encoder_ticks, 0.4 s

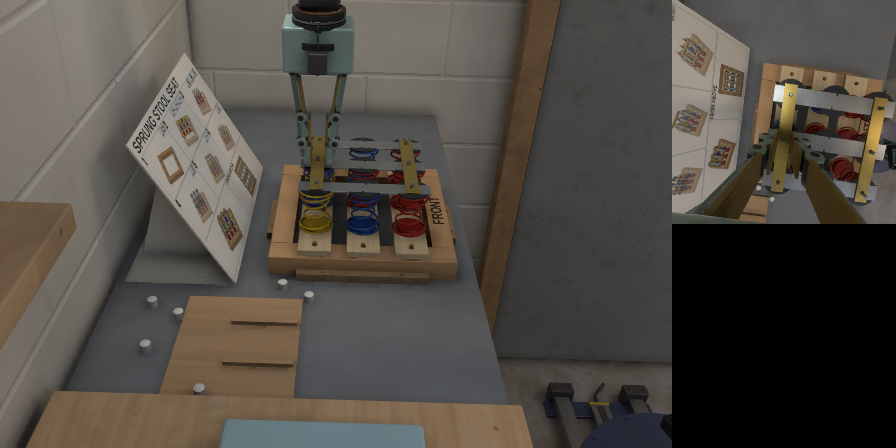R joints 30 43 91 0 46 77, 760 -422 1011, 0 0 -100, -96 29 0, 23. Torso joints 171. Base. Camera 1049 647 1575, -24 -80 -55, -96 28 2
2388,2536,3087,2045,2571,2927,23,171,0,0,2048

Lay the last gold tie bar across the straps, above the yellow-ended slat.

2388,2537,3088,2045,2568,2927,38,171,0,0,2048
